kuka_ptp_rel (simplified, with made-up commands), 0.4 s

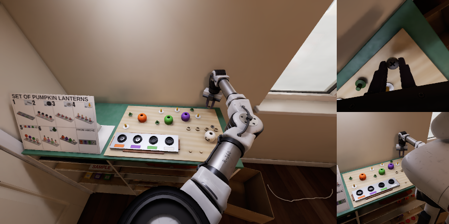R joints 56 93 -89 51 -90 92 -145, 828 -347 941, 0 -2 -100, -64 -77 1, 23. Torso joints 652. Base. Camera 253 -8 1449, 73 -7 -68, -9 -100 0

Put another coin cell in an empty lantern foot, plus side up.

PTP_REL {A1 6.97, A2 0.77, A3 2.76, A4 20.28, A5 0.69, A6 2.34, A7 13.43}
GRIP(12.8)
